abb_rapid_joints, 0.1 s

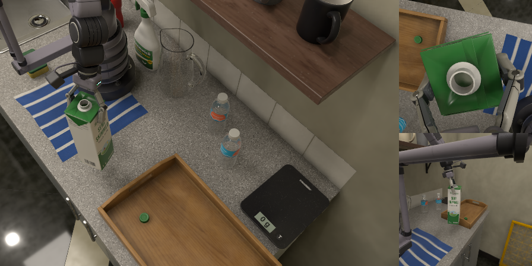R joints 30 12 130 -27 24 58, 291 -208 295, 15 -30 -94, -90 -43 0, 66. Camera 815 -408 1031, -36 41 -83, 66 75 8
MoveAbsJ [29.7,12.0,130.1,-27.2,23.9,58.4], vmax, fine, tool0;
g_MoveTo 66.4;

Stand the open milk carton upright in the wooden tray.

MoveAbsJ [29.0,12.1,129.4,-26.9,24.7,58.6], vmax, fine, tool0;
g_MoveTo 56.6;
